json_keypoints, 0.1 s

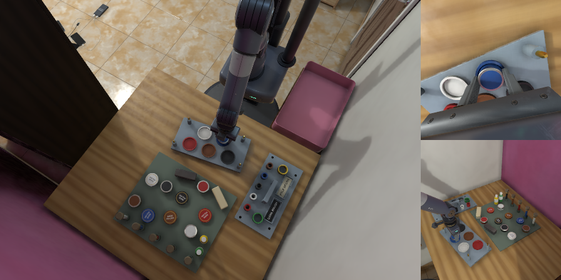R 431 51 39, 0 0 -100, -1 100 0, 48. Base. Camera 824 168 1116, -31 -14 -94, -44 90 1
{"arm": {"points": [430.7, 51.6, 159.5, 431.6, 17.0, 39.6, 431.0, 85.5, 39.4]}, "base": [0.0, 0.0, 0.000]}

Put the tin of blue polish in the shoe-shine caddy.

{"arm": {"points": [431.3, 52.0, 159.0, 432.2, 8.5, 39.1, 431.5, 94.9, 38.9]}, "base": [-0.1, -0.1, 0.000]}
